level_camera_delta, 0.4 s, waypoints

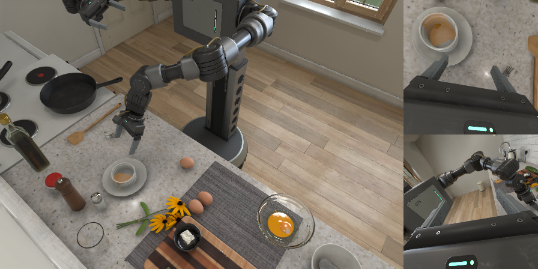R -335 551 1032, 88 7 -47, -47 19 -86, 110. L -292 873 665, -37 87 -32, -66 0 76, 97. Camera 959, 1 77 63, 100 -1 0

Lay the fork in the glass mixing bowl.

R500500500500500500500 L491512605497504504458
